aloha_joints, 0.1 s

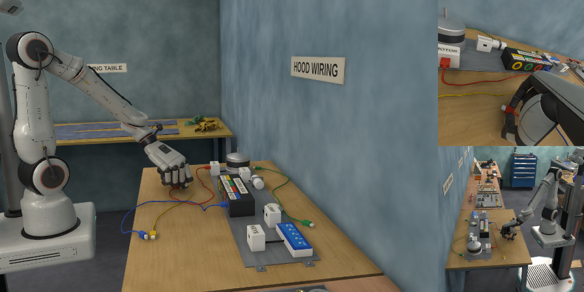R joints -30 -5 138 -67 53 105, 481 108 -2, 10 9 -99, 67 -75 0, 2, tips 25 49 154, 26 82 156, 9 62 94, -14 58 84, -30 58 75. Torso joints 411. Base. Camera 251 -1172 483, 29 93 -24, 95 -30 -2
[-0.529, -0.089, 2.405, -1.170, 0.923, 1.836, 0.02, 0.025, 0.049, 0.154, 0.026, 0.082, 0.156, 0.009, 0.062, 0.094, -0.014, 0.058, 0.084, -0.030, 0.058, 0.075, 0.411, 0.000, 0.000, 0.000]

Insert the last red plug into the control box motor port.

[-0.505, -0.123, 2.387, -1.148, 0.970, 1.804, 0.00, 0.026, 0.066, 0.146, 0.029, 0.065, 0.147, 0.009, 0.063, 0.091, -0.015, 0.060, 0.082, -0.030, 0.059, 0.074, 0.411, 0.000, 0.000, 0.000]
